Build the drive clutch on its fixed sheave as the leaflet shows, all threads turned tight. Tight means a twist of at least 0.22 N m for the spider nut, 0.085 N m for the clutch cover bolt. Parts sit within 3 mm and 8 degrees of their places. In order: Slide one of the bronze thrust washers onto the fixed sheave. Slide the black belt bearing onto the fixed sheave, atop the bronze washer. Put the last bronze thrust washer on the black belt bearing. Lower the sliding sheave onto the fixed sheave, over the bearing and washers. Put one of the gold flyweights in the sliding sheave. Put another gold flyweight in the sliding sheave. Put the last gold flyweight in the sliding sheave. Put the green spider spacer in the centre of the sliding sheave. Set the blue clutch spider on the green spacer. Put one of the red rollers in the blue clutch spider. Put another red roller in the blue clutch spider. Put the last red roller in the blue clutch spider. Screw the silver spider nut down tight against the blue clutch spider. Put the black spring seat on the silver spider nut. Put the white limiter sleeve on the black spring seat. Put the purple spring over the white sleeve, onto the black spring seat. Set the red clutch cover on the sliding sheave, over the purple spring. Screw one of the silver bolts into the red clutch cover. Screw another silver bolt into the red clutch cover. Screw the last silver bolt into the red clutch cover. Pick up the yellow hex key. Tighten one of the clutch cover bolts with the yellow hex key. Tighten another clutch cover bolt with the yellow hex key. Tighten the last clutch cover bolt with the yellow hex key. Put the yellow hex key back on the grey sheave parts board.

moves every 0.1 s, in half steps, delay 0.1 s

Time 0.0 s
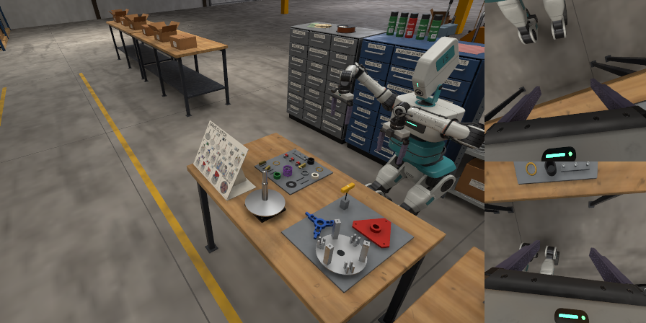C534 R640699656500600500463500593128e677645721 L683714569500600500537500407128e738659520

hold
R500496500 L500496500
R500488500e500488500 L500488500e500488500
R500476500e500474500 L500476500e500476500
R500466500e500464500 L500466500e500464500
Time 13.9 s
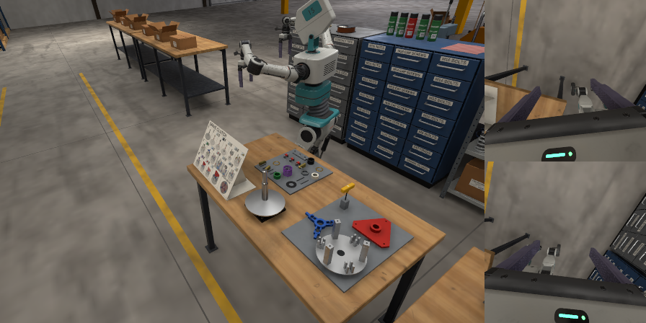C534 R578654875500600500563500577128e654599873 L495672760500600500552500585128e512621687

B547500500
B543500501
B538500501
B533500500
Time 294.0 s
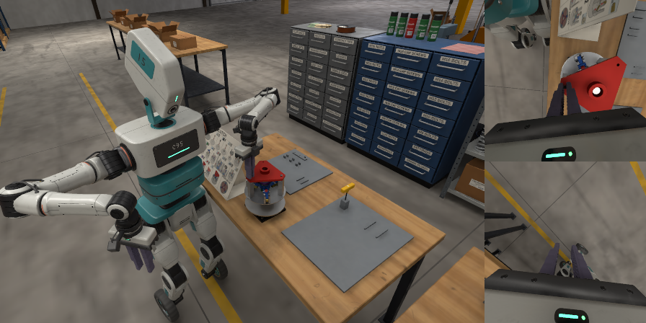C534 R415693392500600500404500526030e340625400 L500693508499600501575500567008e527629578

L500502500500612500500
L500500500500604500500e502504500
L500500500500564500500
L500502500500522500500
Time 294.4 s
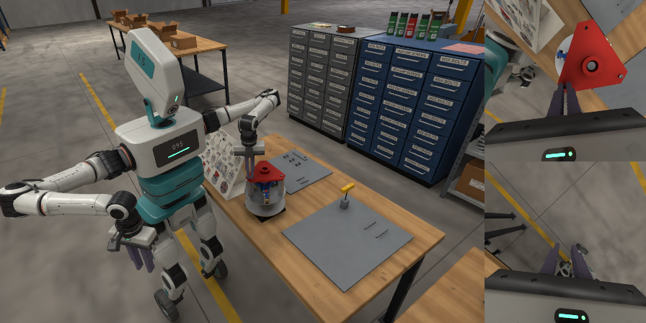C534 R415693392500600500404500526030e340625400 L500693508500600501600501490008e527630578

hold
hold
L500500500500500500510
hold
hold
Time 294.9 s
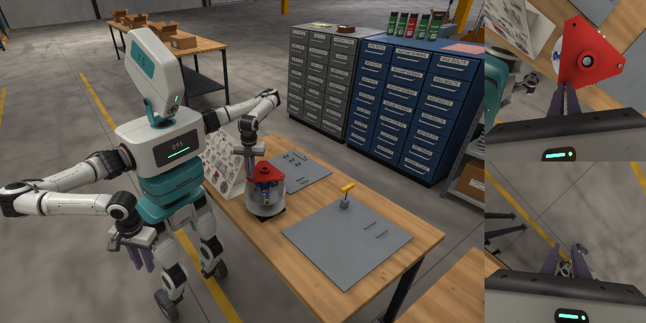C534 R415693392500600500404500526030e340625400 L500693508500600501598500480008e527630578

hold
hold
hold
L500500500500492500500
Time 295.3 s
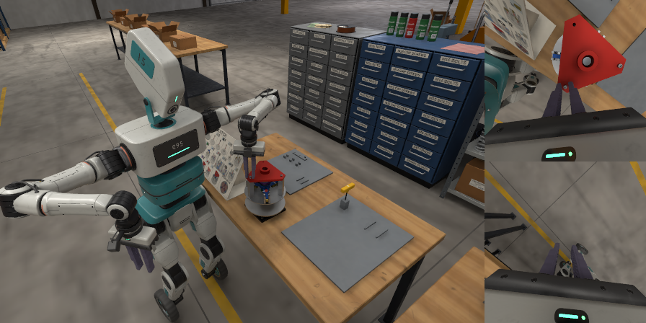C534 R415693392500600500404500526030e340625400 L500693508500600501598500480018e527630578

L500500500500452500500
L500500500500410500500e497490504
L500500500500392500500
L500500500500390500500
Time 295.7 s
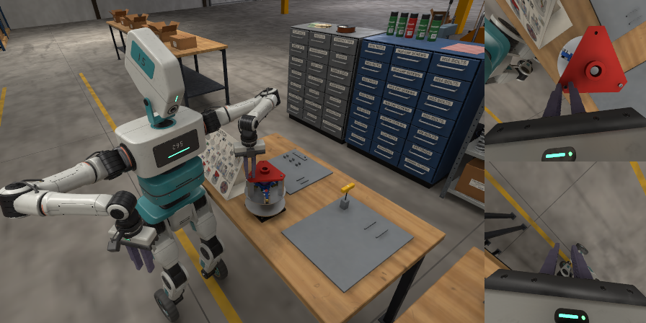C534 R415693392500600500404500526030e340625400 L500694508499600500596500526018e527629578

L500500500500388500500
L500500500500388500500e496488500
L500500500500388500500
L500500500502388500500
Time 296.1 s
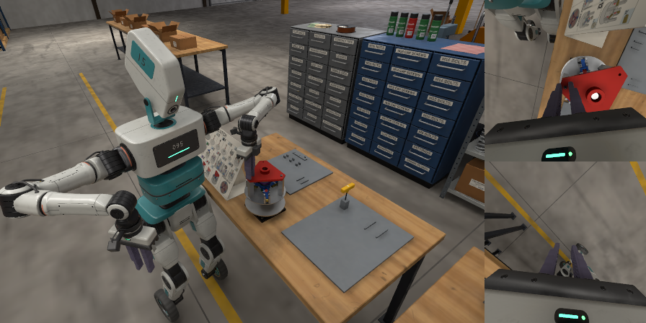C534 R415693392500600500404500526030e340625400 L500693508499600500544500590018e526628579

L500500500502390500500
L500500500500390500500
L500500500500388498500e496488502
L500500500500388500500
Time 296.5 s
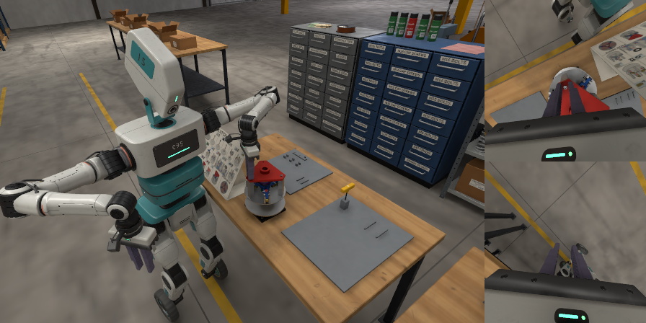C534 R415693392500600500404500526030e340625400 L500694508499600500461499592018e526627578

L500500498500388500500
L500500500500388500500
L500500500500390500500e496488500
L500500500500390500500
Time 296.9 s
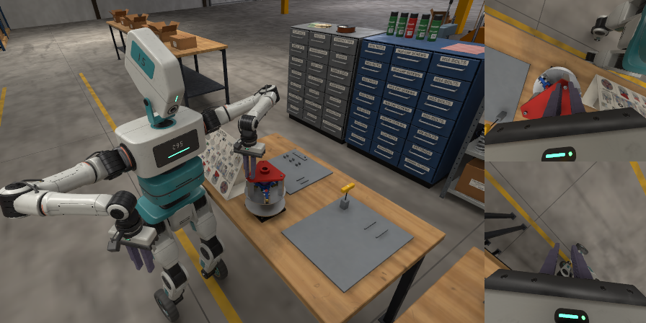C534 R415693392500600500404500526030e340625400 L500694508499600500405499531018e526626579

L500500500500388500500
L500500500500388500500e496492500
L500500500502388500500
L500498500502388500500
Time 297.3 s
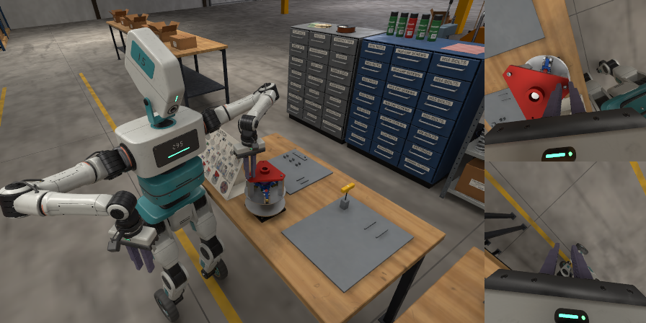C534 R415693392500600500404500526030e340625400 L500694508499600500414499449018e525623579

L502500500500390498500e496490500
L502500500500390498500
L500500500500388500500
L500500500500388500500e496488500
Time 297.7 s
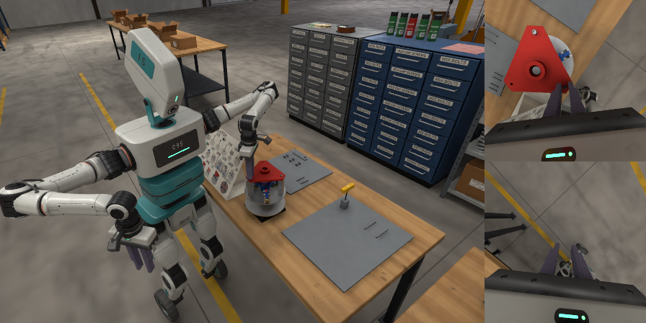C534 R415693392500600500404500526030e340625400 L500693508500600500482500402018e525622579

L500500500502388500500
L498500500502390500500
L498500500500390500500e494490501
L500500502500396500482
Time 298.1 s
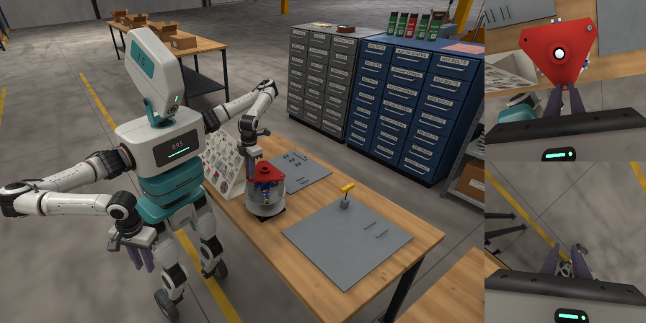C534 R415693392500600500404500526030e340624400 L500694508500600500562501421018e524620579

L500500502500436500500
L500500500500478500500
hold
hold
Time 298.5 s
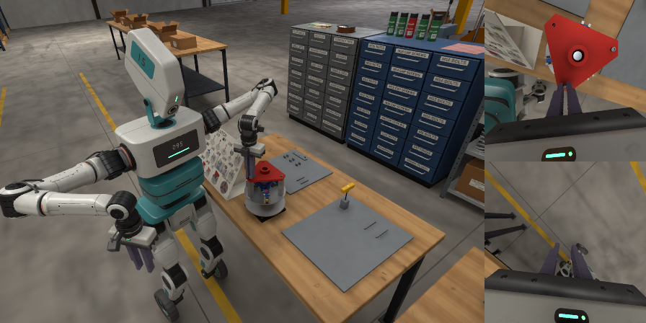C534 R415693392500600500404500526030e340625400 L500694508500600500587500451009e523618579

hold
L500500500500508500500
L500500500500548500500
L500500500500590500500e502502498
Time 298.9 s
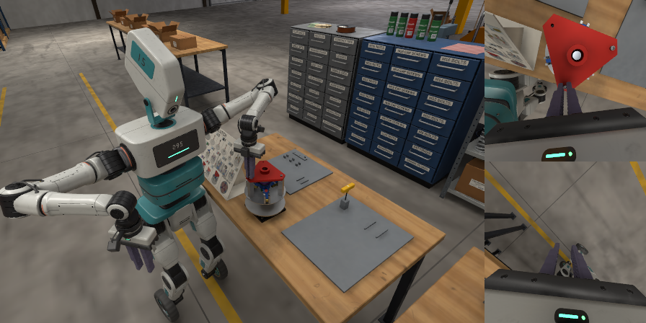C534 R415693392500600500404500526030e340625400 L500694508500600500584500445009e523618579

L500500500500608500500
L500500500500610500500
L500500500500610500500
L500500500500612502500e502506500
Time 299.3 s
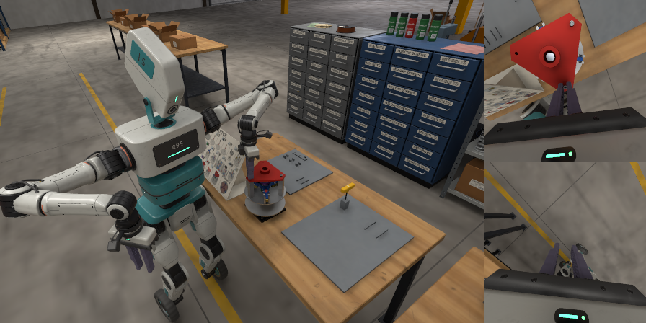C534 R415693392500600500404500526030e340625400 L500694508500600500518500402009e524620579

L500500500500612502500
L500500498500610500500
L500500498498612500500e502508500
L500500500498612500500
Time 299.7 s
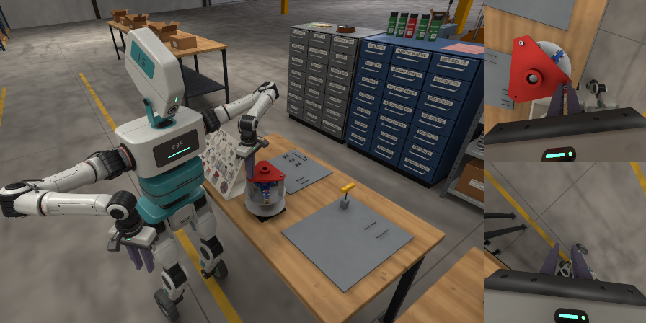C534 R415693392500600500404500526030e340625400 L500694508500600501438501422009e525622578

L500500500498610502500
L500500498500612502500e504506500
L500500498500612502500
L498500500498610500500
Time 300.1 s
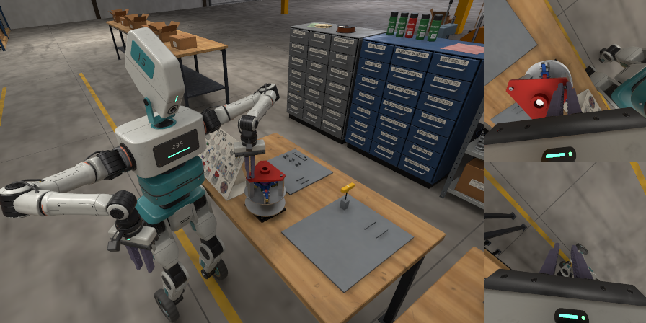C534 R415693392500600500404500526030e340625400 L500694508500600501400500496009e525624578

L498500500498610500500e500506502
L500500500500612502500
L500500500500612502500
L500500500500612500500
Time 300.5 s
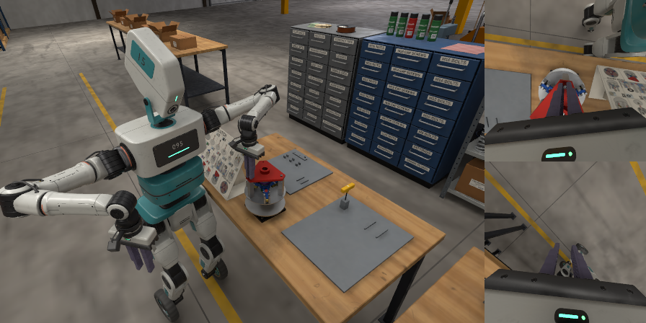C534 R415693392500600500404500526030e340624400 L500694508500600500431499572008e526625578

L500500500500612500500e502504498
L500500500500612500500
L500500500500610500500
L500500500500610500500e500500500
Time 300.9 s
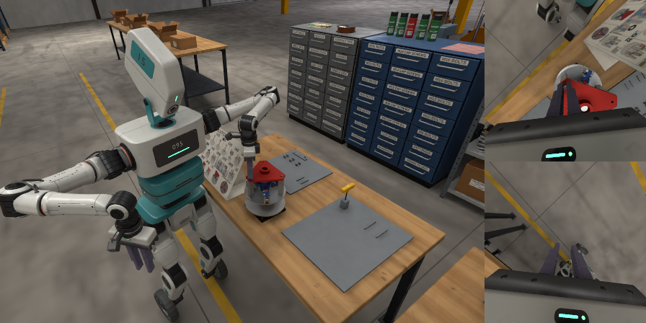C534 R415693392500600500404500526030e340625400 L500694508500600500509500600008e526627578

L500500500500612502500
L500500500500612502500
L500500500500612500500
L500500500498612500500e500504500
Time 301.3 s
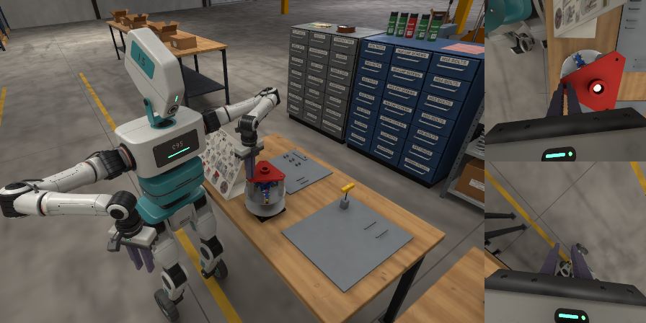C534 R415693392500600500404500526030e340625400 L500694508499600501581500559008e527629578

L500500500498612500500
L500500500500604500500
L500500500500564500500
hold
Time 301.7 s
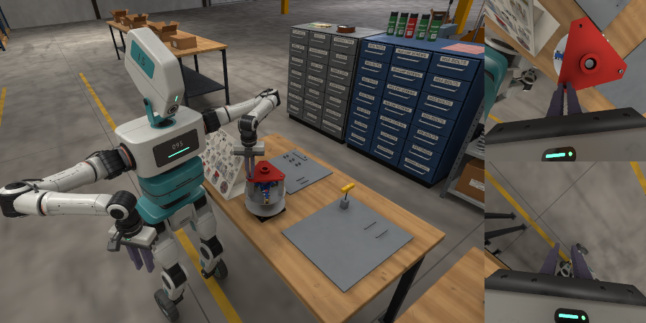C534 R415693392500600500404500526030e340624400 L500694508500600500599500484008e527630578

hold
L500500500500500500500
hold
L500500500500500500510
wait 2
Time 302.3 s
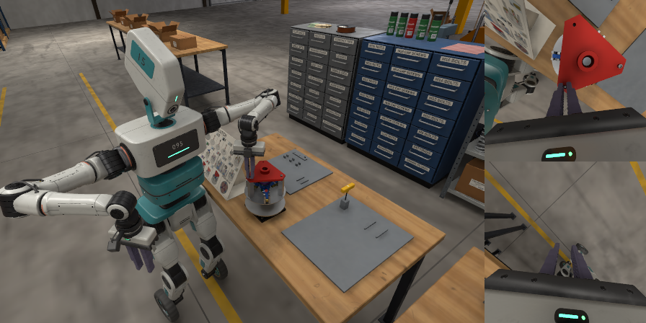C534 R415693392500600500404500526030e340624400 L500694508500600500598500481008e527631578

hold
L500500500500492500500
L500500500500452500500e498494500
L500500500500410500500
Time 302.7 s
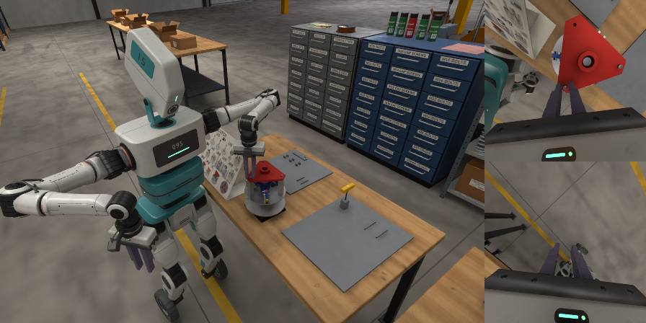C534 R415693392500600500404500526030e340624400 L500694508500600500599500483018e527631578

L498500500500392500500
L498500500500390500500e498492500
L500500500500390500500
L500500500500388500500e496488500
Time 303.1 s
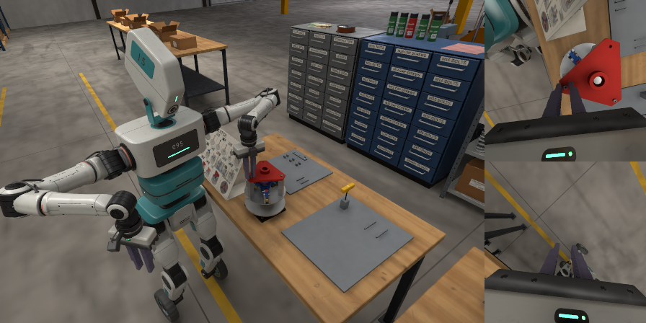C534 R415693392500600500404500526030e340625400 L500694508500600500583500555018e527629578

L500500500500388500500
L500500500500388500500
L500500500500388500500
L500500500500390500500e498492500
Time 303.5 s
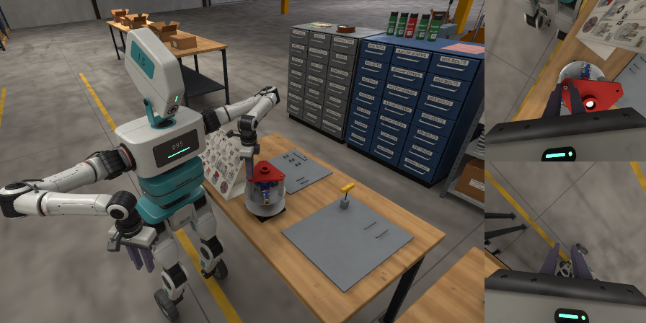C534 R415693392500600500404500526030e340625400 L499694508500600500513500599018e526628578

L500500500500390500500
L500498498500388500500e498492500
L500500498500388500500
L500500500500388500500e496490502
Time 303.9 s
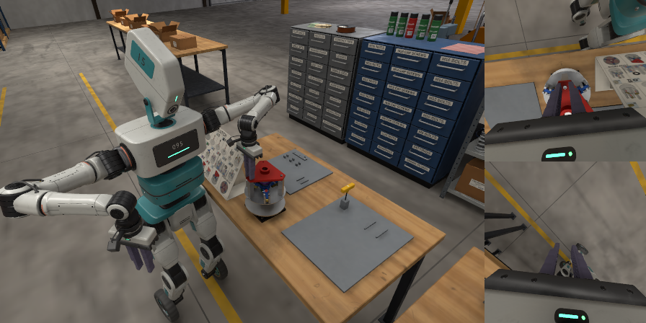C534 R415693392500600500404500526030e340625400 L500694508500600500426500568018e526626578

L500500500500388500500
L500500500500390500500
L500500500500390500500e496490502
L500500500500388500500
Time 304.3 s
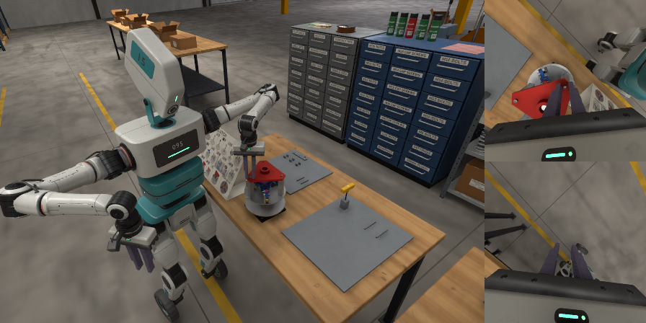C534 R415693392500600500404500526030e340625400 L500694508499600500400499500018e526625579

L500500500500388500500
L500500502502388500500e496490500
L502500500502388500500
L502498500500390498500
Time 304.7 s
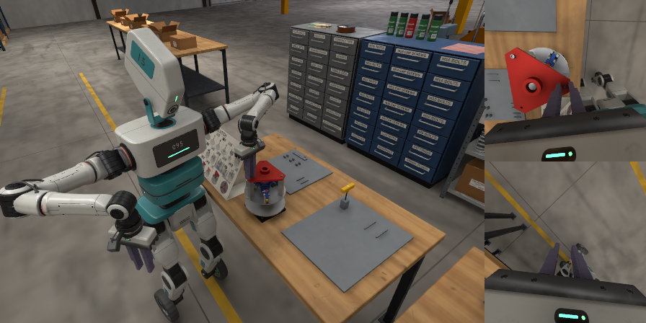C534 R415693392500600500404500526030e340625400 L500694508499600500435500424018e525622579

L500500500500390498500e496488500
L500500500500388500500
L500500500502388500500
L500500500502388500500
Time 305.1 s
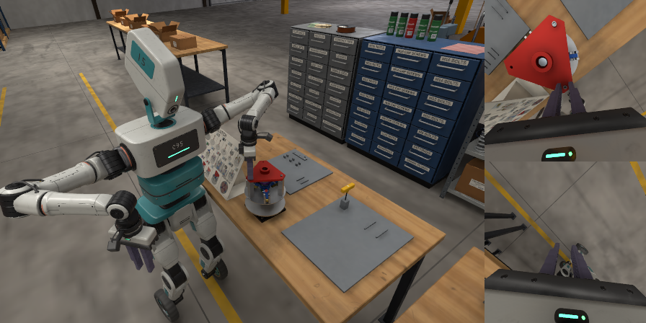C534 R415693392500600500404500526030e340625400 L500694508500600500514500401018e524620579

L498500500500390500500e494486501
L498500502500398500481
L500500500500436500500
L500500500500478500500
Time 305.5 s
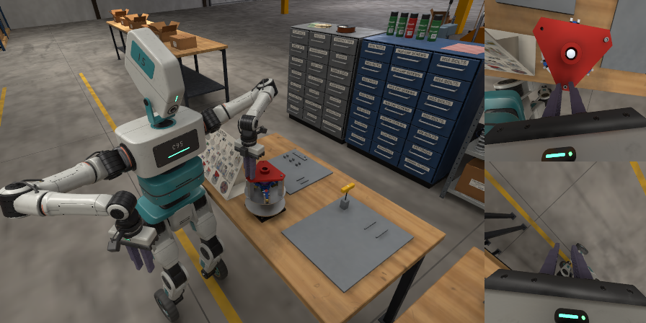C534 R415693392500600500404500526030e340625400 L500694508500600500582500443018e523618579

L500500500
L500500500500508500500
L500500500500548500500
L500500500500590500500e502504498
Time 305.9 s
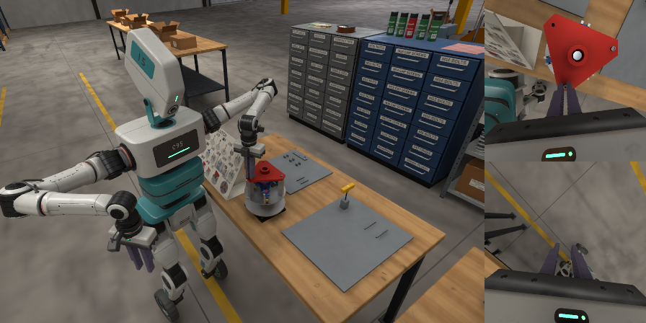C534 R415693392500600500404500526030e340625400 L500694508500600500586500449008e523618579

L500500500500608500500
L500500500500610500500
L500500500500610500500e504508498
L500500500500612500500
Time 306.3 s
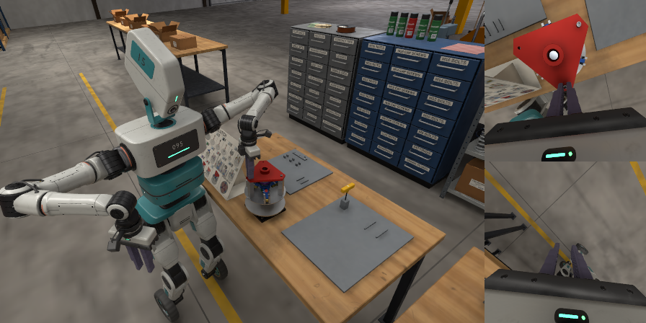C534 R415693392500600500404500526030e340625400 L500694508500600500528500404008e524620579

L500500500500612500500
L500500500500612502500e502506500
L500500500500612502500
L500500498500610500500
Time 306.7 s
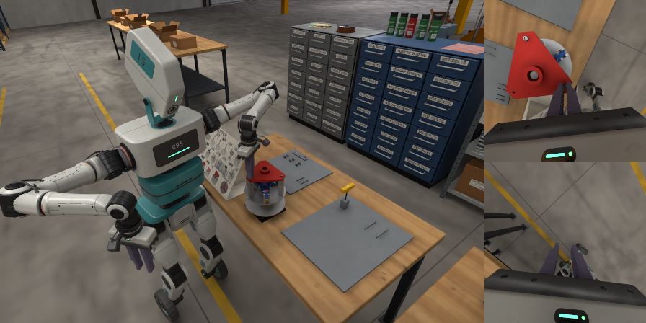C534 R415693392500600500404500526030e340625400 L500694508499600500446500416008e525622579

L500500498498610500500
L500500500498612500500e500506502
L500500500498612500500
L500500498500612502500
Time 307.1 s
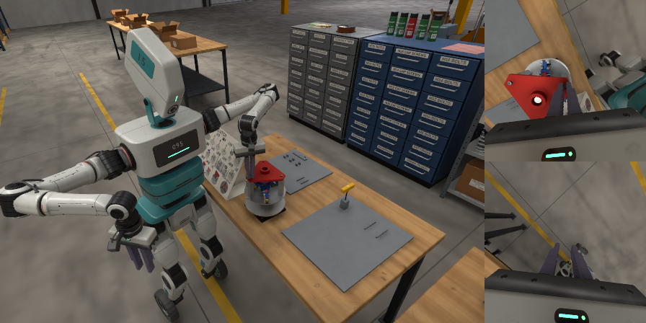C534 R415693392500600500404500526030e340625400 L500694508500600500401500485008e525624579

L500500498500610502500e502506498
L498500500500610502500
L498500500498612500500
L498500500500612502500e502504502
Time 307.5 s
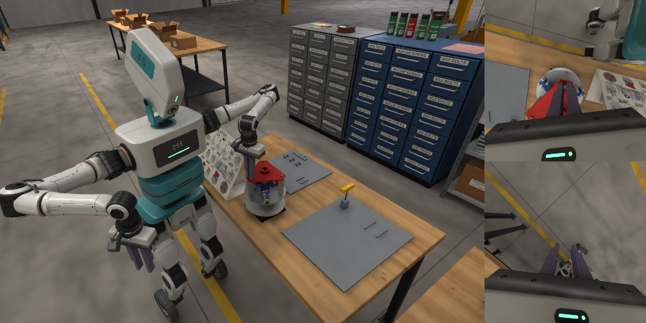C534 R415693392500600500404500526030e340625400 L500694508500600501424500564008e526625578

L500500500500612502500
L500500500500612500500
L498500500500612500500
L500500500500610500500e502504498
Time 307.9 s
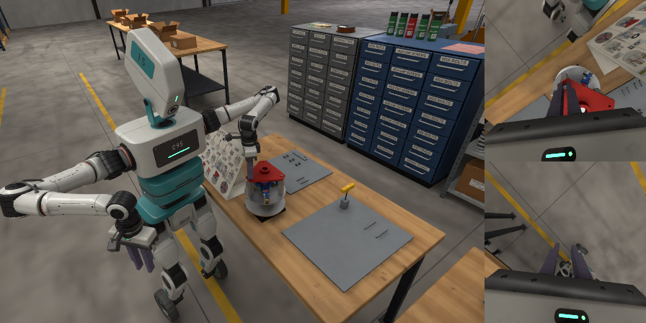C534 R415693392500600500404500526030e340625400 L500694508500600500499500600008e526627579

L500500500500610502500
L500500500500612500500
L500500500500612500500e500500500
L500500500500612500500
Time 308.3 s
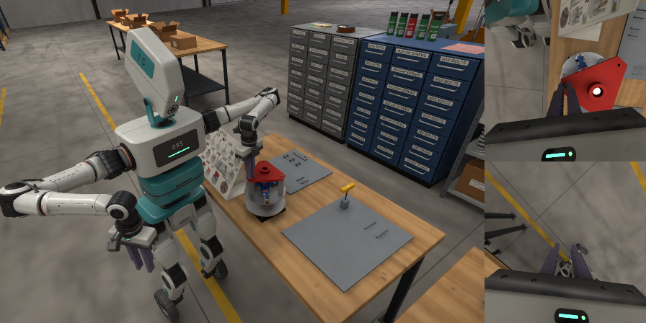C534 R415693392500600500404500526030e340624400 L500694508500600500574500567008e527629578

L500500500500612500500
L500500500500604500500
L500500500500564502500
hold
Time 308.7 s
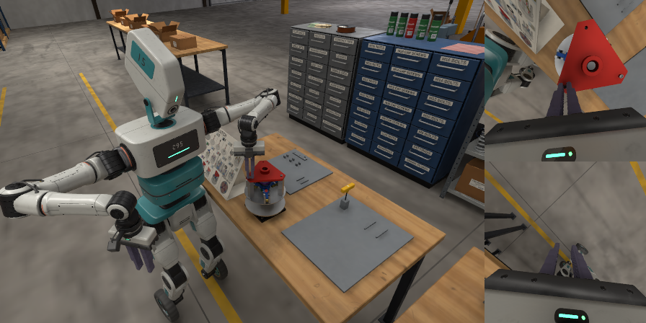C534 R415693392500600500404500526030e340625400 L500694508500600501599500490008e527630578

L498500500500502500500
hold
L500500500
L500500500500500502510
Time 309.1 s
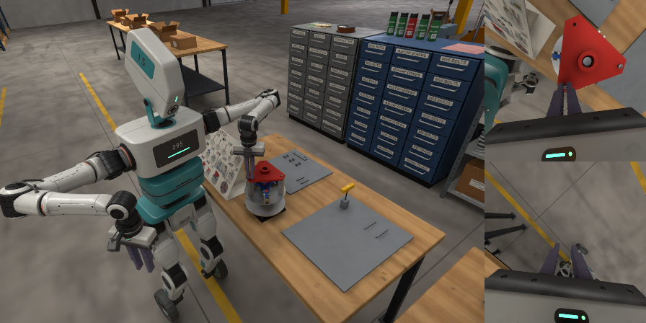C534 R415693392500600500404500526030e340625400 L500694508500600501598500481008e527631578

hold
hold
hold
L500500500500492500500
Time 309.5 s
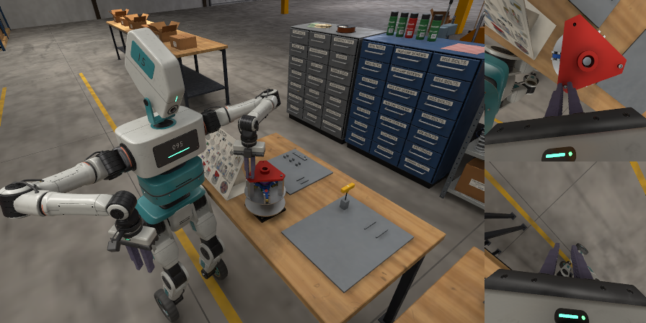C534 R415693392500600500404500526030e340625400 L500694508500600501598501481018e527631578

L500500500500452500500e498492502
L500500500500412500500
L500500500500392500500
L500500500500388500500e496492502
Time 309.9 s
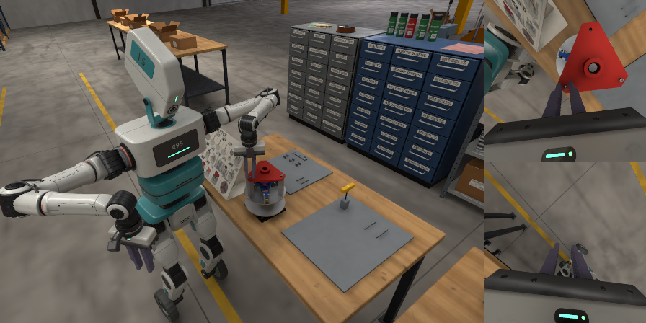C534 R415693392500600500403500526030e340624400 L500694508499600500599501516018e527630578

L500500500500388500500
L500500500502390500500
L500500500502390500500e498488498
L500500500500388500500
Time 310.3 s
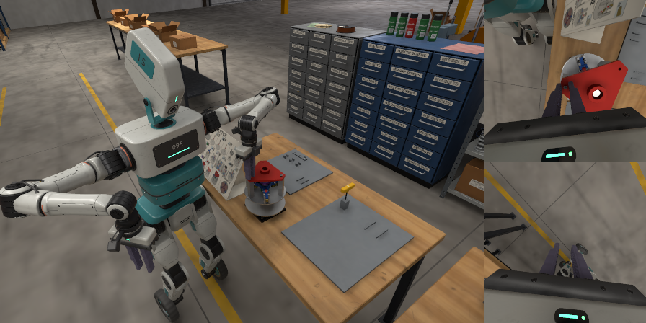C534 R415693392500600500404500526030e340625400 L500694508499600500553500585018e527629578

L500500500500388498500
L500500500500388500500
L500500500500388500500e496488500
L500500500500390500500
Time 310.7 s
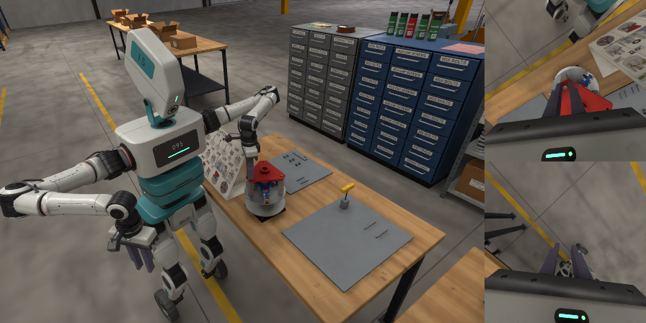C534 R415693392500600500404500526030e340625400 L500694508500600500471500596018e526627578

L500498498500390500500
L500500500500388500500
L500500500502388500500e498490500
L500500500502388500500
